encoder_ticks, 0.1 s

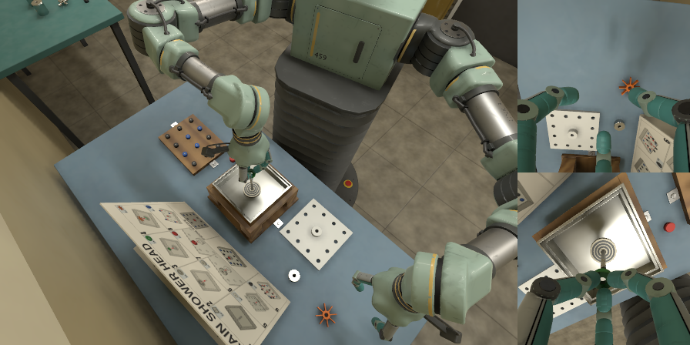R joints 101 21 -96 104 -112 103 36, 458 -49 182, 0 1 -100, -97 -24 0, 11, tips 0 -13 145, 11 7 145, -12 8 146. L joints 89 45 -80 76 -135 122 9, 577 336 171, 0 0 -100, 94 34 0, 62, tips 0 39 146, 34 -20 147, -34 -19 147. Torso joints 367. Base. Camera 744 160 818, -40 -26 -88, -52 85 -1
3202,2292,952,3236,771,3214,2463,11,0,-13,145,11,7,145,-12,8,146,3058,2557,1137,2918,509,3436,2155,62,0,39,146,34,-20,147,-34,-19,147,367,0,0,2048

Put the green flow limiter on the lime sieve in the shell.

3187,2291,946,3241,759,3203,2473,8,0,7,133,-12,-7,127,12,-7,127,3058,2556,1137,2917,509,3436,2154,61,0,39,147,34,-19,147,-34,-20,147,367,0,0,2048
